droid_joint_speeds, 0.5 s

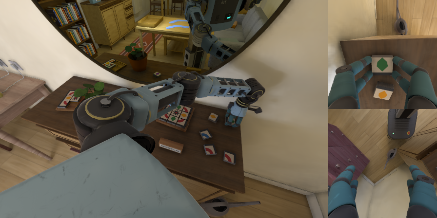R joints -11 112 19 128 -69 81 132, 365 -304 230, 0 0 -100, 0 100 0, 112, tips 19 -66 131, 19 66 131, -19 66 131, -19 -66 131. L joints 73 21 -83 45 -102 79 -118, 610 208 21, 0 -1 -100, -79 -61 0, 42, tips 19 29 130, 19 -29 131, -19 -29 131, -19 29 131. Torso joints 803. Base. Head 58 50. Camera 95 64 589, 34 54 -77, 85 -53 0

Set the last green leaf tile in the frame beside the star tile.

[0.01, 0.00, 0.00, 0.01, 0.00, 0.00, 0.00, 0.00, 0.000, 0.000, 0.000, 0.000, 0.000, 0.000, 0.000, 0.000, 0.000, 0.000, 0.000, 0.000, 0.08, 0.72, 0.05, 1.06, 0.06, 0.24, 0.31, 0.76, 0.000, 0.000, 0.000, 0.000, 0.000, 0.000, 0.000, 0.000, 0.000, 0.000, 0.000, 0.000, 0.000, 0.000, 0.000, 0.000, 0.00, 0.00]
